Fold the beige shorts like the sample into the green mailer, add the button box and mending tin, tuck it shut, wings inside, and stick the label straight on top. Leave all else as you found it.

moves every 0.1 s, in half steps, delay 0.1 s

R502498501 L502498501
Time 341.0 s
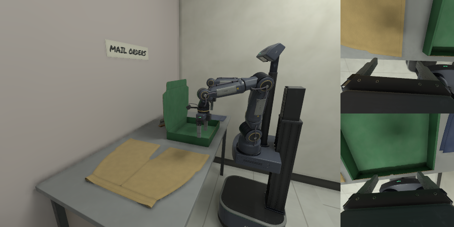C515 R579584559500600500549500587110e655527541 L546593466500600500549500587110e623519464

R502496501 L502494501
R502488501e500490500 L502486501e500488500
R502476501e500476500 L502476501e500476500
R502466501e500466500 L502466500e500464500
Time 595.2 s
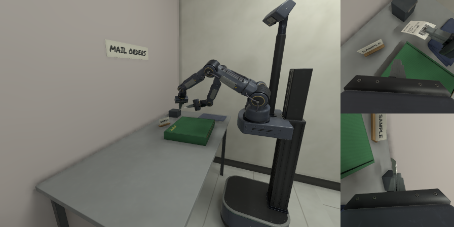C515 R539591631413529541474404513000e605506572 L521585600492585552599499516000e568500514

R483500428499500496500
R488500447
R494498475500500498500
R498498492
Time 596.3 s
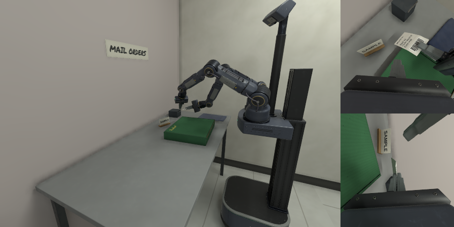C515 R536591620414531541472405513000e607505562 L521585600492585552599499516000e568500514

hold
B498502500
B490508502
B479517504
R506494492 B469525506
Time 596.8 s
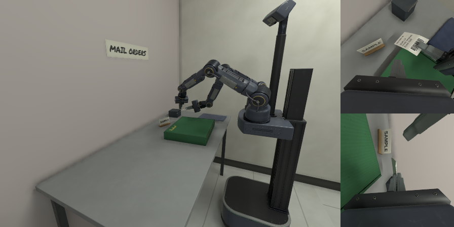C515 R536592618414531541472405513000e608505560 L521586598492585552599499517000e570499511

B460532507
R501498498 B455536508
B452538508
B454536508
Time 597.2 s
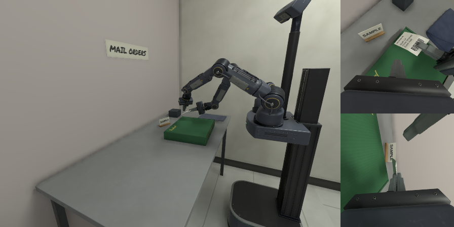C515 R544591596413531539472405513000e616505540 L529585575491585552598499519000e579499490

B458533508
B464529507
B473522505
B482514503
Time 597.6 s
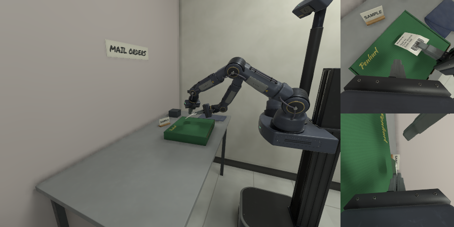C515 R553591569412531537471405512000e627505514 L539585548489585552598499521000e591500463

hold
hold
hold
hold
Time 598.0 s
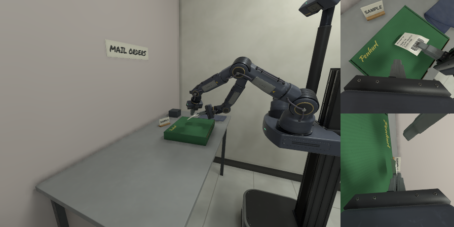C515 R554592566412531537471405512000e628505512 L540586545489585552598499521000e592500461

hold
hold
hold
hold
R498502499 L499500502502502500500
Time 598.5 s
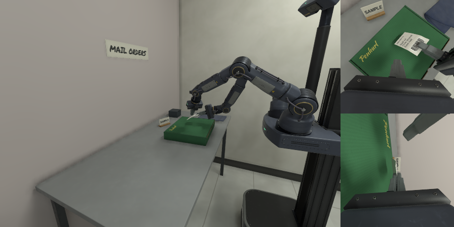C515 R555591566412531537471405512000e628505512 L541585545489585552598499521000e592500461

R493508497500500498500 L495502505504506501500
R489514498497502497500 L490504509504508501500
R487516499497502495500 L488508511506510501500
R489520496 L489510515507512503500
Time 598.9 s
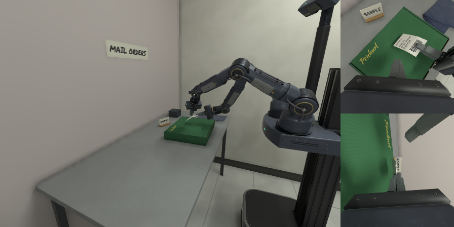C515 R552594566413533537470406513000e628507512 L539586547492583555599499517000e589504460

R491520496499500496500 L489512513507512503500
R491522498497500495500 L489512515507512503500
R494520499497500495500 L491512514508512500500
R498518499 L491516514508512500500
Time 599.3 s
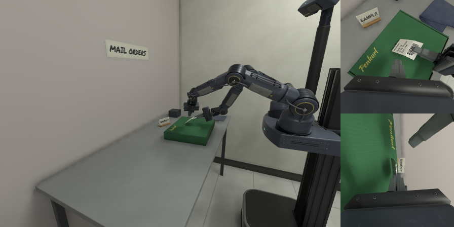C515 R550598565415537537466407515000e626510513 L536589550496580559600500507000e586512461

R500514498500500498500 L491516514507512503500
R505512497499500494500 L493516514507510503500
R512514497495500489500 L493518516504508501500
R513514495493500487500 L494520518
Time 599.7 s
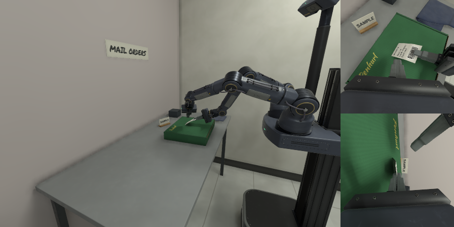C515 R550602564416541536463409516000e626510513 L533593553501577564600500499000e583521462

R512516497492500485500 L497522521
R510518498494500485500 L500524525
R508518498494500485500 L502528526
R506520499495500487500 L502530528502500501500
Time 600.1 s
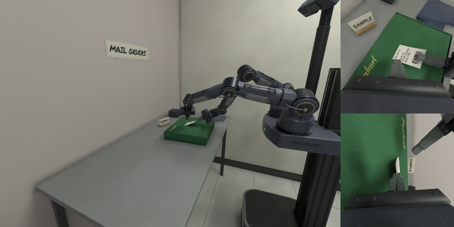C515 R552606564421550534454413520000e626508515 L532598557502577564600500498000e584526467

R504518499495500487500 L503530530
R503516497495500487500 L504524526
R502514500493500489500 L504516516
R502510500 L503506505
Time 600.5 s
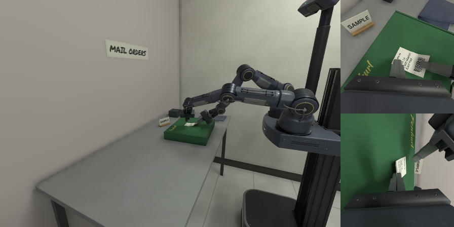C515 R552610564426560532445420523000e626507518 L533605564501576565600500498000e585535473

R502502500500500498500
R501498498
hold
L502500500
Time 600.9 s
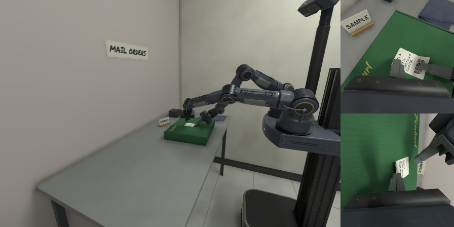C515 R552611563428562531443422525000e626507520 L533606564501576565600500498000e585536474

L505502503
L508504506
L508506506
L506506507
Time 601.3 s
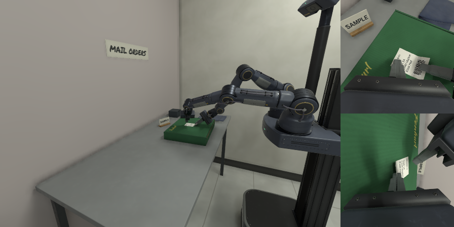C515 R552611563428562531443422525000e626507520 L533607565501576565600500498000e586537475

L506506507
L508506506
L507506504498498500500
L507506504
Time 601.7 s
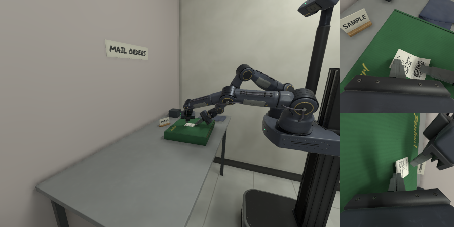C515 R552611563428562531443422525000e626507520 L534608567501576564600500498000e586538477

L505506505500500500500
L505506505
L508506506
L508506506
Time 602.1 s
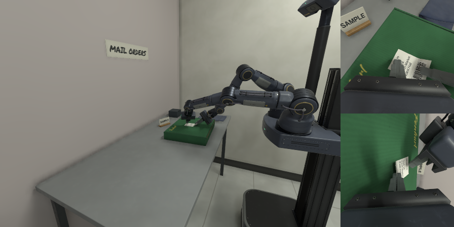C515 R552611563428562531443422525000e626507520 L535610568501577564600500498000e587540478

L506506507
L505506505
L505508503
L504506499
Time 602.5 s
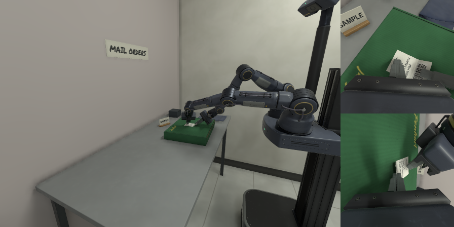C515 R552611563428562531443422525000e626507520 L535612570501577564600500498000e588542479

L504504499
L502504500
L502504500
L503506497
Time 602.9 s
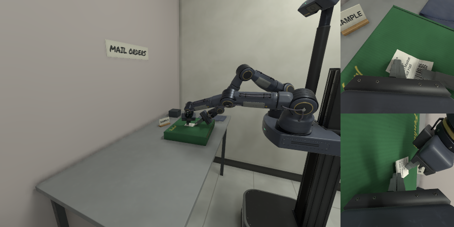C515 R552612563428562531443422525000e626507520 L535613570501577564600500498000e588543480

R502498500 L503498497
hold
hold
hold
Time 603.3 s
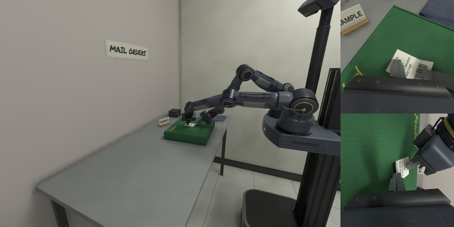C515 R552612563428562531443422525000e626507520 L535613570501577564600500498000e588543480

hold
hold
L504500499
L504502499
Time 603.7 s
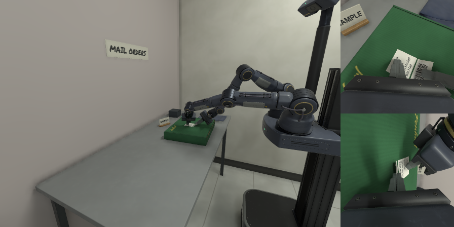C515 R552612563428562531443422525000e626507520 L535613570501577564600500498000e588543480

L504504499
L504506499
hold
hold
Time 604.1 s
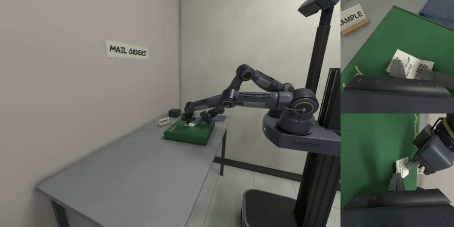C515 R552611563428562531443422525000e626507520 L535613570501577564600500498000e588543480

hold
hold
hold
R500498500500500500514
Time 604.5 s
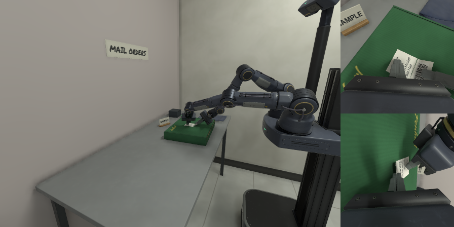C515 R553612563428562531443422525000e626507520 L535613570501576564600500498000e588543480

R500498500500500500510
hold
hold
hold
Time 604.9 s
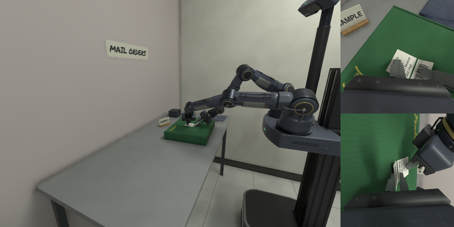C515 R552611564428563531443422525014e626507520 L535613570501576564600500498000e588543480

hold
R502498500
R502496500
R504492499
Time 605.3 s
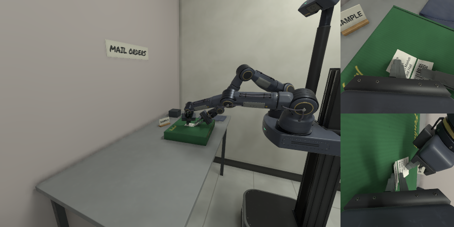C515 R552611563428562531443422525010e626507520 L535613570501576564600500498000e588543480

R510488498
R513486495
R517486492
R519484494
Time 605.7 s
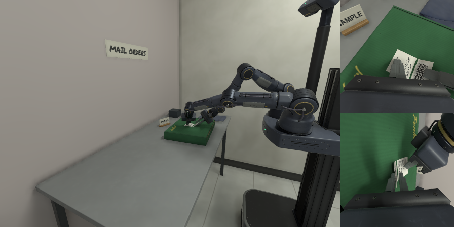C515 R554609562428562531443422525010e627504519 L535613570501576564600500498000e588543480

R523480493
R524478490
R526476490
R528480496
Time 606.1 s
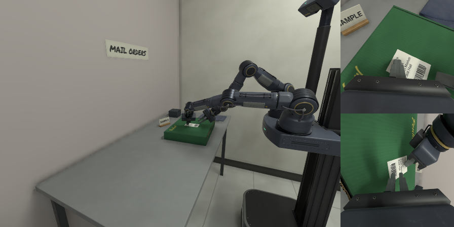C515 R559605561428562531443422525010e631499517 L535613570501576564600500498000e588543480

R530484507
R538486522
R548480530
R555478534
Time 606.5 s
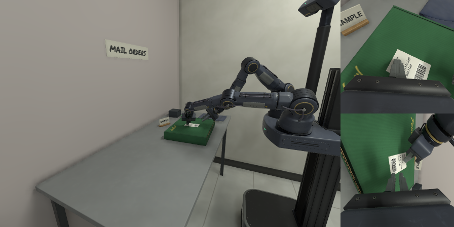C515 R567601563429563531443422525010e634493521 L535613570501576564600500498000e588543480

R556476536
R558476538500500502500
R555478534
R558478536
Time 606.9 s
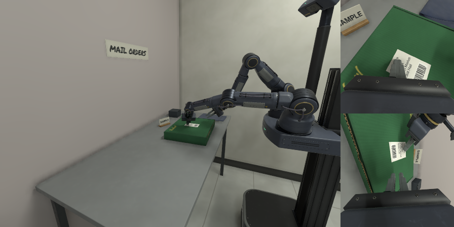C515 R577597570428562531443422525010e637488528 L535613570501576564600500498000e588543480

R556476536
R548480532
R536484522
R522490513
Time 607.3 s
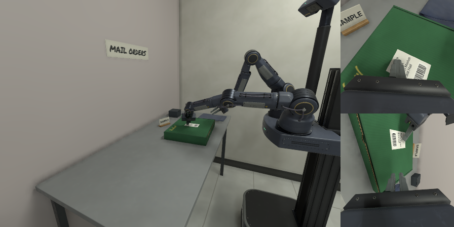C515 R589592577428562531443421525010e643482536 L535613570501577564600500498000e588543480

R510496506
hold
hold
hold
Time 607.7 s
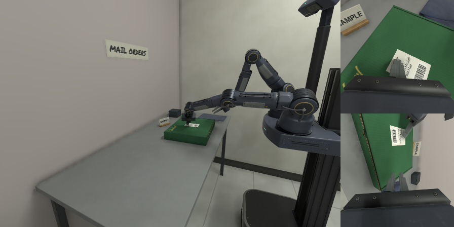C515 R592591579428562531443421525010e645481539 L535613570501577564600500498000e588543480

hold
R501498498
hold
R500500498
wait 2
R502498500
L504504499
L504498499
L506492499
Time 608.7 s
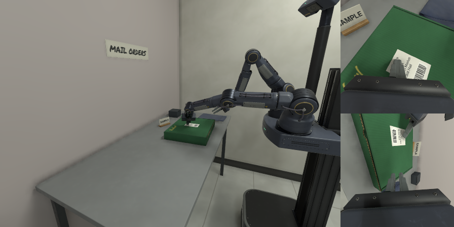C515 R591591579428562531443421525010e645481538 L535613570501577564600500498000e588543480

L514484497
L521482495
L534490494
L540500495
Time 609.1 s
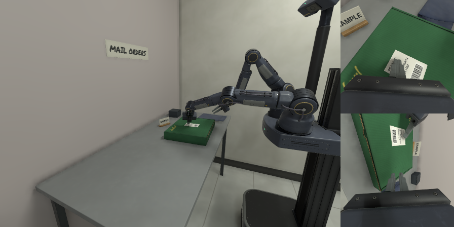C515 R591591579428562531443421525010e645480538 L539611569501577564600500498000e586535476

L532506495
L521510495
L511510495
L504510499
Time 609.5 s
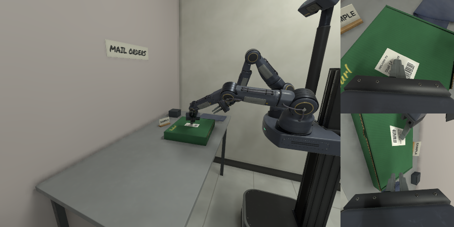C515 R591591579428562531443421525010e645481538 L545613569501577564600500498000e586532474

L502508500
hold
L504506499
hold
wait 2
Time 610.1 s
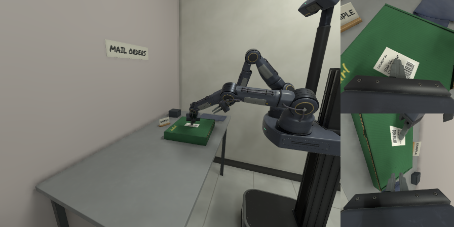C515 R591591579428562531443421525010e645481538 L544614569501576564600500499000e586533474

hold
L504498499
L506492499
L511484495
L521482491
L531490484
